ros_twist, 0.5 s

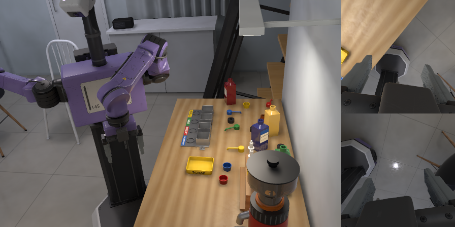R 188 -595 293, 0 0 -100, 0 -100 0, 94. L 564 -3 291, 0 0 -100, 0 -100 0, 94. Base. Camera 1397 -53 905, -83 21 -51, 30 95 -10

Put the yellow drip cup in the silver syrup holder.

right_twist: {linear: {x: 0.002, y: 0.001, z: 0.000}, angular: {x: 0.00, y: 0.00, z: 0.00}}
right_gripper: {position: 0.094}
left_twist: {linear: {x: 0.001, y: 0.002, z: 0.000}, angular: {x: 0.00, y: 0.00, z: 0.00}}
left_gripper: {position: 0.094}
cmd_vel: {linear: {x: 0.014, y: 0.001}, angular: {z: 0.215}}
